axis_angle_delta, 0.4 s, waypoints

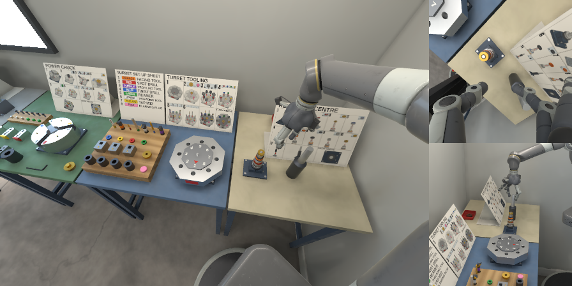R 496 317 1111, 0 0 -100, 99 -14 0, 52, tips 0 -39 176, 30 125 157, 0 36 178, -30 122 160. Base. Head 46 52. Camera -8 211 1637, 43 44 -79, 72 -70 0

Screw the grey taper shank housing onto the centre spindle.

position: 2.2 -2.8 0.3; rotation: 0.00 0.00 1.00 42.2; gripper: 5.2; thumb: 0.0 0.0 0.0; index: 0.0 0.0 0.0; middle: 0.0 0.0 0.0; ring: 0.0 0.4 -0.4
base: 0.0 0.0 0.0
